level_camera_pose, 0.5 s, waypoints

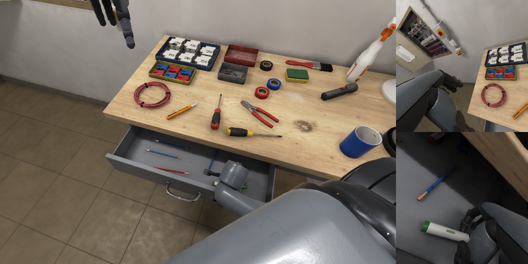R 137 759 275, -1 96 -29, 45 27 85, 4, tips 17 30 107, 25 57 108, 6 45 63, -14 43 56. L -170 227 449, 0 100 0, 45 0 -89, 96, tips 17 13 122, 29 -106 123, 6 -107 125, -18 -107 121. Camera 1518, 0 81 58, 100 0 0
R534690319499596471545527585004t500500500i500500500m500500500r500500500 L457557362500600500545500411096t500500500i500500500m500500500r500500500

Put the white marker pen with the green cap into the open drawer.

R534688319499596471545527585008t500498500i500502500
